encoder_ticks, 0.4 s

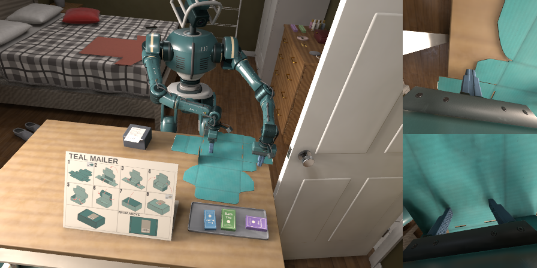R joints 69 -7 -93 67 71 -82 -4, 425 109 15, 0 0 -100, 98 -18 0, 84. L joints 60 33 -55 53 61 -88 1, 579 336 27, -1 -1 -100, -19 -98 1, 0. Torso joints 428. Base. Camera 1552 -88 973, -78 9 -61, 7 100 7
2830,1972,993,2810,2851,1117,2003,84,2725,2429,1420,2653,2741,1047,2064,0,428,0,0,2048

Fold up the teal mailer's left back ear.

2812,1964,983,2781,2841,1136,1990,84,2712,2414,1417,2635,2732,1071,2059,0,427,0,0,2048
